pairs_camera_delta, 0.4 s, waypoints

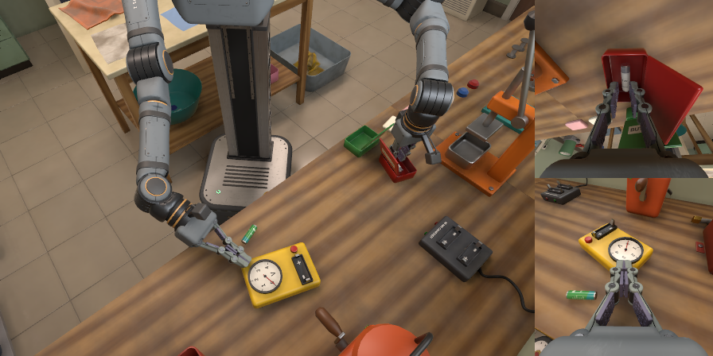R -54 171 713, 79 61 10, -49 71 -50, 0. L 337 -57 880, 4 45 89, -95 29 -11, 18. Camera 1546, -2 -58 -82

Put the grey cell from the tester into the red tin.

R: position x=+0 y=-5 z=-5 rotation rx=+0.6 ry=-0.4 rz=+0.2 | L: position x=+0 y=-5 z=-15 rotation rx=+0.0 ry=+0.0 rz=+0.0
